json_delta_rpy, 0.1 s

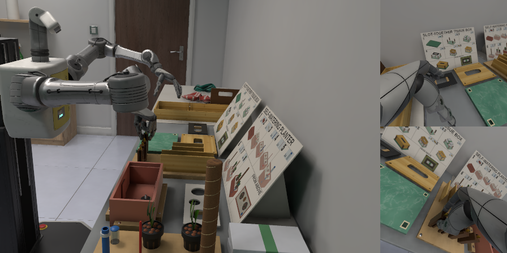R 467 -83 99, 0 0 -100, 99 -16 0, 5, tips 16 36 134, 18 66 135, 7 48 70, -11 45 61. L 548 339 183, -4 -50 -87, -100 7 0, 104, tips 9 10 133, 25 -112 135, 7 -113 135, -11 -113 131. Base. Camera 536 -1301 539, 8 95 -30, 100 -7 5

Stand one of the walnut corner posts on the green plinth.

{"right": {"position": {"x": 0.6, "y": 1.6, "z": 10.9}, "grip": 0.00, "index": {"index_x": -0.1, "index_y": -1.1, "index_z": -0.9}, "middle": {"middle_x": 0.0, "middle_y": 1.0, "middle_z": -0.5}, "ring": {"ring_x": 0.0, "ring_y": 1.5, "ring_z": -0.8}}}
